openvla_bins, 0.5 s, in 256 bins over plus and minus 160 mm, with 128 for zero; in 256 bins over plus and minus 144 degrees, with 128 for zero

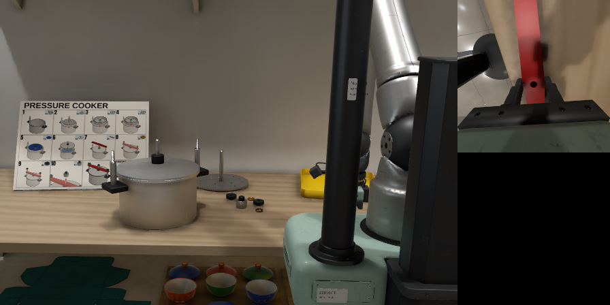R 295 192 1253, -2 97 23, 8 -23 97, 41. Base. Camera 498, 2 -97 -23

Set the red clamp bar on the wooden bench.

129 137 130 128 128 128 2 128 128 128
